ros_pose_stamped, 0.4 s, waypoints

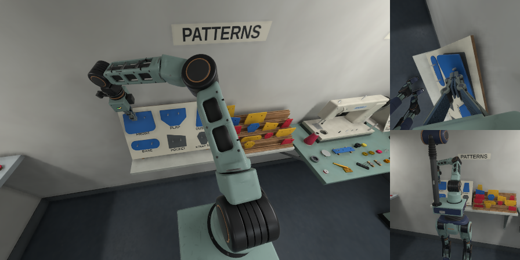R 566 355 298, 27 0 -96, 96 -1 27, 0. Base. Head -10 48. Camera -4 121 773, 66 -12 -74, -17 -98 0
pose: {position: {x: 0.5655, y: 0.3551, z: 0.2978}, orientation: {x: 0.706, y: 0.695, z: 0.096, w: 0.098}}
gripper: {position: 0.0000}
base: {forward: 0.0000, left: 0.0000, turn_left: 0.000}
head: {pan: -0.176, tilt: 0.837}

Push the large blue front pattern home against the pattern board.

pose: {position: {x: 0.5841, y: 0.3556, z: 0.2879}, orientation: {x: 0.705, y: 0.696, z: 0.095, w: 0.096}}
base: {forward: 0.0001, left: -0.0001, turn_left: 0.000}
